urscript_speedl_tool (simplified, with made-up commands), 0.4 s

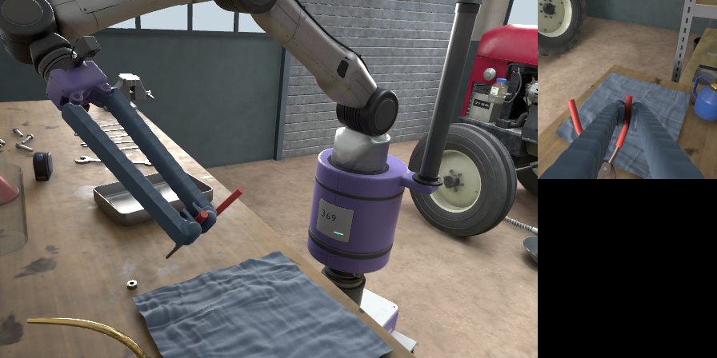R -94 327 584, 70 62 -35, -55 15 -82, 8. Camera 472, 3 39 92, 100 -7 0

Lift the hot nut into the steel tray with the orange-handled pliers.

speedl(in_tool([-0.022, 0.111, -0.051, -0.49, 0.23, 0.38]), a=5)
rq_move(255)
